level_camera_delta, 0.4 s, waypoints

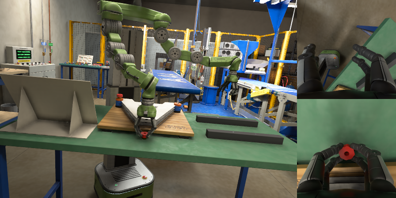R 13 375 907, 0 100 0, -100 0 4, 15, tips 19 -14 146, 18 17 146, -18 18 146, -18 -17 146. L 676 241 1564, 0 100 -1, 48 -1 -88, 91, tips 19 23 146, 18 -84 143, -18 -84 142, -18 23 146. Base. Camera 402, 2 21 98, 100 -8 0

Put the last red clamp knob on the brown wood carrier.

R505454507500494500485t500512495i500481493m500481493r500519493 L500500500500500500501t500500500i500500500m500499500r500500500 B500500500
